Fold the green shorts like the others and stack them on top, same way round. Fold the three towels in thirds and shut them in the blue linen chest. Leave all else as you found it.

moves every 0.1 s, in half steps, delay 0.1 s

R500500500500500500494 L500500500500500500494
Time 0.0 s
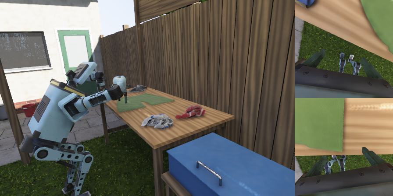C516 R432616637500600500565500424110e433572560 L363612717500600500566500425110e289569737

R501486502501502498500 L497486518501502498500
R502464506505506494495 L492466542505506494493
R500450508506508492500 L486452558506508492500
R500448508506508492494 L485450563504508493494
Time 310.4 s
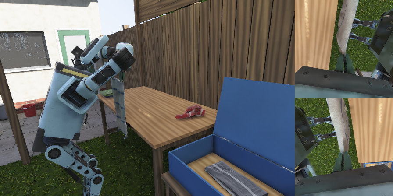C516 R448552554485599492587517547004e466508482 L418552608485599492414483453005e369507664

R524560511503500491500 L523560514504500493500e509522510
R527560513503498491500 L527558515503500491500e511522507
R532558516505498490500 L532558516505500490500e511520507
R537556518507500488500 L535556521507500488500
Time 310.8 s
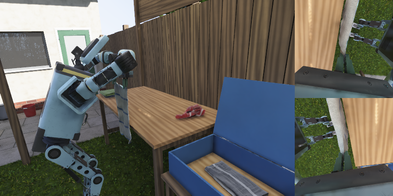C516 R453567557491600495587510547004e468513482 L424567611491599495413490452005e371512666

R542556523507500488500 L542556523507500488500
R549554525505500488500 L548554527507500488500
R554552528505500488500 L553552530507500488500
R557552529507500488500e510520514 L555552531507500488500
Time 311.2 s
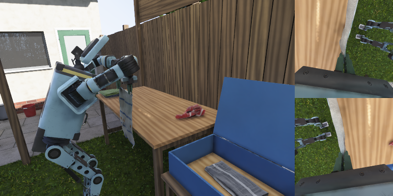C516 R460577561498600499588502548004e471518485 L431577615498600499412498452005e375517667

R557552529507500488500e509518516 L557550531507500488500
R557550529507500488500 L557548531507500488500
R557550529507500488500 L557550531505500488500e522522496
R557550529505500488500 L555552531505500490500
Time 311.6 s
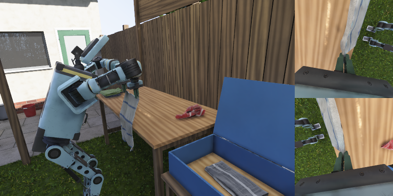C516 R474590568507600504588491547004e474523489 L444589622508600504413509452005e380522667

R557550531505500488500 L555548531505500490500
R559550530505500490500 L557550531505500490500
R559548530505500490500e507526529 L560548532507500488500
R559548530505498488500 L560548532507500488500
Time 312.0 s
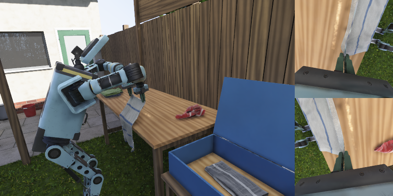C516 R484599574514599508587484547004e476529494 L455599628513599507413515453005e385528665

R559548530505498488500 L558546535505500490500e526526488
R560546532505500490500 L560546534505500490500
R561544530505500490500 L560544532505500490500
R559542530505500488500e501530531 L557544531505500490500
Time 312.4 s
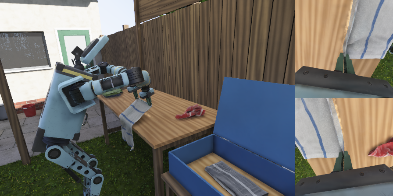C516 R498610581521597512585476546004e477536501 L469610636521597511415524453005e391535663

R559544530505500488500e498526534 L558544533507500488500
R559544530505500488500 L558542535507500488500
R559544530505500490500 L558544533505500490500
R561544530505500490500 L560544532505500490500
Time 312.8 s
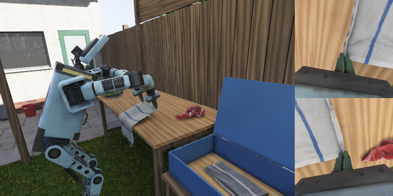C516 R511619588528595515583468545004e477543508 L481619642528595515417532454005e397542659

R559538530505500488500 L560540532507500489500
R557536529505500488500 L555536531507500489500
R550532527505500488500 L548532529507500488500
R544528522505500488500 L543528527505500488500
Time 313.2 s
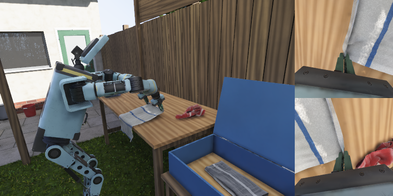C516 R522626594533593518581462544004e475552517 L492627648533593518419537455005e403552652

R539524520503500491500 L538524522504500493500
R534522517503500495500 L533522519505502494500
R529518514503500495500 L528520517
R526516511 L525516515503500497500
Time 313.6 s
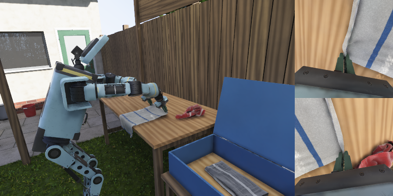C516 R531633599538590521579456543004e472560525 L502633653539590521421544457005e407560646

R522512510501500496500 L523512514
R517510509501500496500 L518510511503500495500
R512504505
hold
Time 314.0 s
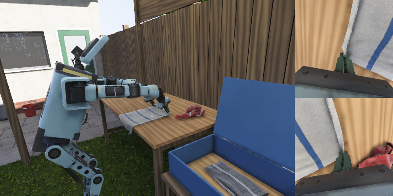C516 R536635602541589522578454542004e468565531 L506636656540589522422546458005e410566638

hold
L501500502
hold
hold
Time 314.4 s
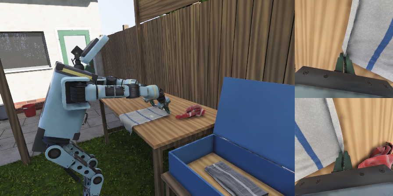C516 R536636602541589522578454542004e468565531 L507636656541588522422547458005e410566638

hold
hold
hold
hold
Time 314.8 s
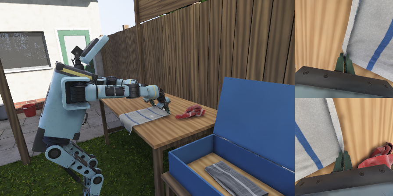C516 R536636602541589522578454542004e468565531 L507636656541588522422547458005e410566638

hold
hold
hold
hold
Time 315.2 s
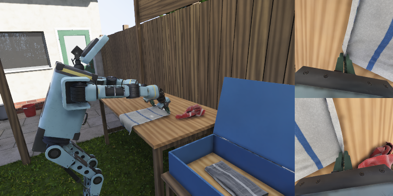C516 R536636602541589522578454542004e468565531 L507636656541588522422547458005e410566638

hold
hold
hold
hold
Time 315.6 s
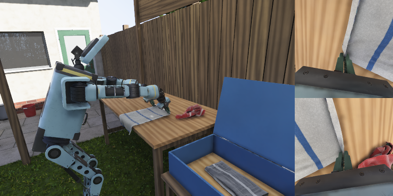C516 R536636602541589522578454542004e468565531 L507636656541588522422547458005e410566638

hold
R502502499502500499510 L501500502500500500510
R502502501502500499513 L501500502500500500512
L502500501
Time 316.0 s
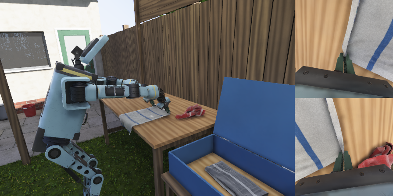C516 R536636602541588522578453542005e468565531 L507636656541588522422547458005e410566638

R499500504499500498509 L504500499500500500509
R501500504 L504500501
R503498503502500499504 L504500501500500500504
R504492501 L503492503
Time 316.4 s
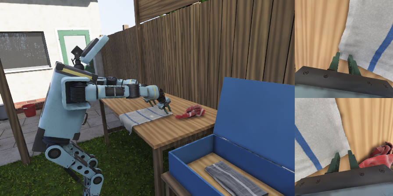C516 R537636602542588522577453542026e468566532 L507636657541588522422547458026e411567636

R504484501500500500504 L503484503500500500504
R505472503 L504472505
R502464501 L503464503
R496458495497500505500e511466486 L496456499499500502500
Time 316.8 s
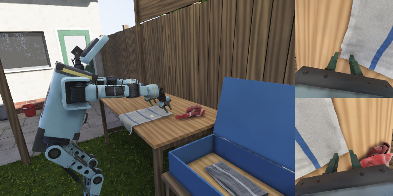C516 R538632603542588523577452542034e468564532 L508632657541589522422547458034e411565636

R486454489496500507504e516456478 L484454490497500505504e489454534
R473446485496500507500 L473444487496500507500e484442543
R467440481496500507500 L466440485496500507500e478442544
R477464486 L474464489e486464529
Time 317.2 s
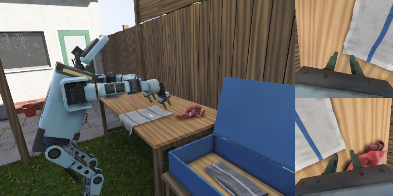C516 R535622601538590521579456543038e471555527 L505622656538590521421543457038e409555643

L491488497499500502500
hold
hold
hold
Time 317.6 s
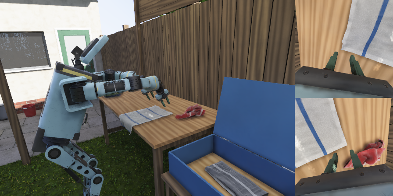C516 R532617599536591520580459543038e473551523 L502617655536591520420541456038e407551646

hold
R468490484497500505500 L470492482497500505500
R438482466495500512500 L440484466495502510500
R427478457493500512500 L426478462493502512500
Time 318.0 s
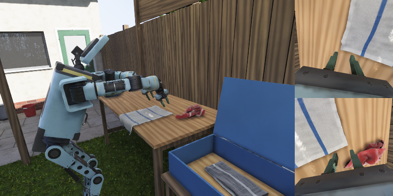C516 R530617598535592519581460544038e474549521 L500617653534592519419539456038e405549649

R427484459493498512500e510466451 L425482460493500512500e466464539
R430488462494500514500e506468458 L428488463493500512500e470466532
R430492462492500515500 L428492463492500515500e469474528
R430494462491500513500 L430494462492500515500e473478523
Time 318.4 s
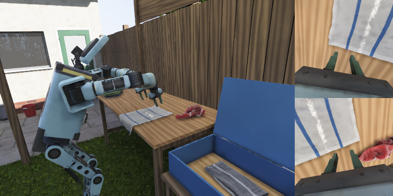C516 R514613589526595515584470545038e476541509 L484613645527595514416530455038e397541658

R432496462493500512500 L432496462493500512500
R432500462494500514500 L431500464493500512500
R433504464492500515500 L433502466493500512500
R435506465491500513500 L435506465493500512500
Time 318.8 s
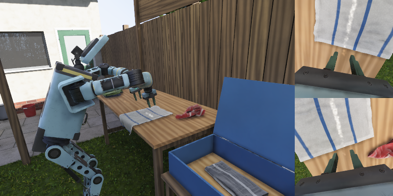C516 R499612581517598510586480547038e477538501 L469612637517598509414520453038e391537663

R435508465493500512500e501492477 L435508465494502514500e484494511
R437510465493500512500e500492479 L436510467494502514500e484492511
R438514466493500512500e501500481 L437512465493500512500e488498510
R438518468493500512500e501504483 L438516466493500512500e488500510
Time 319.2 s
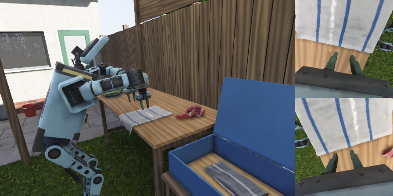C516 R485613573508600504587491548038e477537496 L454614629508600505412509453038e387536666

R443518469493500512500 L443518471493500512500
R467510481 L466512483
R489504493
hold
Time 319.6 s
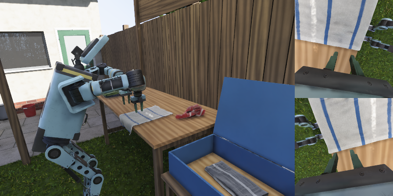C516 R474616567500600501588499548038e478538493 L443617623501600500412501453038e385537668

hold
L500500500498500501500
hold
R502520499 L503518495
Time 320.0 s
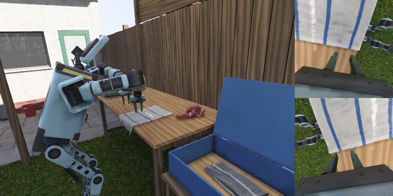C516 R473617567500600500588500548038e478538492 L443617623500600500412500453038e385537668

R508554498 L507552488
R511572495498500501500 L508570485501500502500
R509566495e503530511 L507564488
R506550498 L504550493e512520492
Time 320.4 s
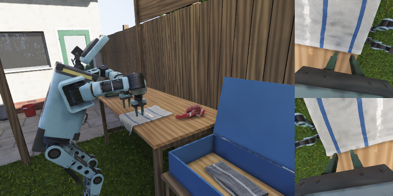C516 R475626566500600500588500548038e479543494 L444626621499600500412499453038e388542667

R502536499 L499536498
R500526500 L499526498
R499524498 L498524501
R502516499 L501516502
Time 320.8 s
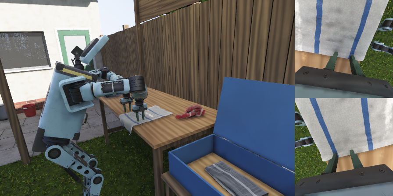C516 R475635566500600500588501548038e479547496 L444635620499600500412499453038e391547665

R500510500 L500510500
R498506501 L500506500
hold
hold
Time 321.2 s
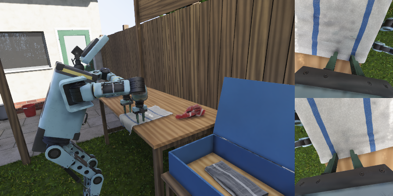C516 R475638566500600500588500548038e479549496 L444638620499600500412499453038e391549665

L500500500
hold
R500502500 L500502500
R500504500 L500504500
R500508500 L500506500
R502508499 L500506500
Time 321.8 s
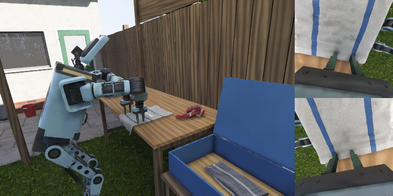C516 R475639566500600500588500548038e479549496 L444639620500600500412499453038e391549665

R502506499 L500506500
R500506500 L500506500
R498508501 L500508500
R500508500 L499508498
